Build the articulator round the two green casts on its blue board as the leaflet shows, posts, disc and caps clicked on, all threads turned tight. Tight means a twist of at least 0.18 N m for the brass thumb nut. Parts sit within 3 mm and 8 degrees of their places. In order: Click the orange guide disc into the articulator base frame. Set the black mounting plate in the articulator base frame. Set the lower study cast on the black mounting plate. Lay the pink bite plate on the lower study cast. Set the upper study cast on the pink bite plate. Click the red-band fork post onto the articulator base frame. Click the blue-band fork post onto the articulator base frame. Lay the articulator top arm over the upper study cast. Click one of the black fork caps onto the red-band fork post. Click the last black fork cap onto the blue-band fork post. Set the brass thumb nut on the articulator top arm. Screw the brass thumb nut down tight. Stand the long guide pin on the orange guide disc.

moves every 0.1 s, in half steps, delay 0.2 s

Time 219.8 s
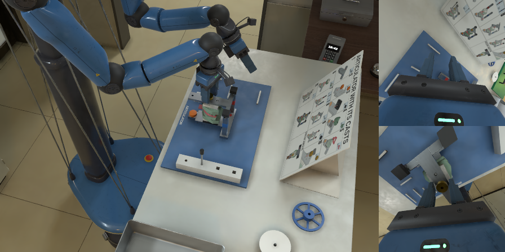C552 R511753483500600499457499410035e435711466 L551748514553582478517465408038e447718556

R500498500500484500500
R500498500500546500500
R500500500500594500500
R500500500500614500500
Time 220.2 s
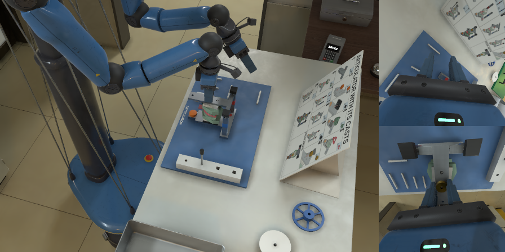C552 R511753483500600499471499404026e435711466 L551748514553582478517465408038e447718556

R500500500500616500493
R500500500500616500504
R500500500500618500500
R500500500499618498500
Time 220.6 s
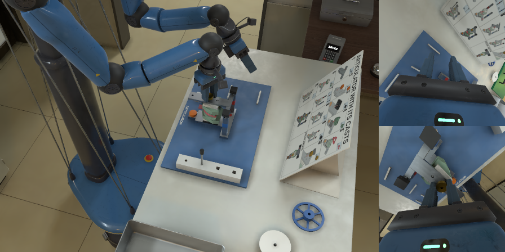C552 R511753483500600500408500462026e435711466 L551748514553582478517465408038e447718556

R500500500499616498500
R500500500500616500500
R500500500500618500500
R500500500500618500500
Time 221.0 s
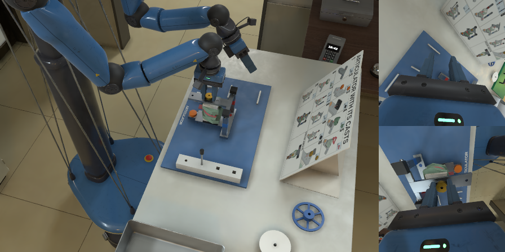C552 R511753483500600500412500548026e435711466 L551748514553582478517465408038e447718556

R500500500500616500500
R500500500500616500500
R500500500500616500500
R500500500500618500500
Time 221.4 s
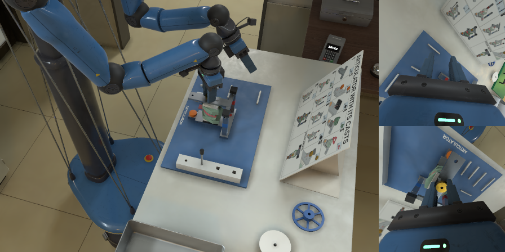C552 R511753483500600500483500599026e435711466 L551748514553582478517465408038e447718556

R500500500500618500500
R500500500500618500500
R500500500498616501500
R500500500498616501500
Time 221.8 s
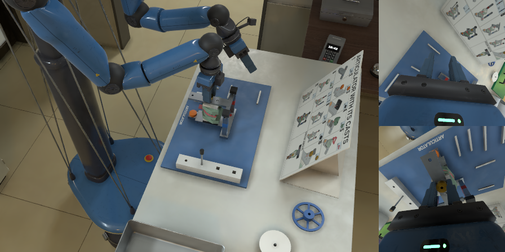C552 R511753483500600500575500566026e435711466 L551748514553582478517465408038e447718556

R500500500499618498500
R500500500499618498500
R500500500500616500500
R500500500500616500500
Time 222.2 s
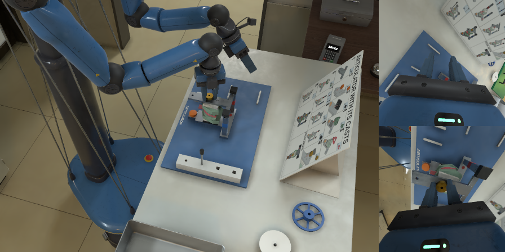C552 R511753483500600500600500493026e435711466 L551748514553582478517465408038e447718556

R500500500500608500510
R500500500500566500509
R500500500500522500500
hold
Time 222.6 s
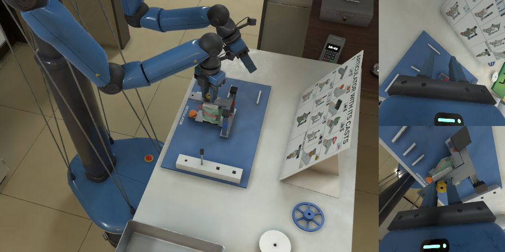C552 R511753483500600500570500429026e435711466 L551748514553582478517465408038e447718556

hold
hold
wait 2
R500498500500450500500
R500500500500400500500
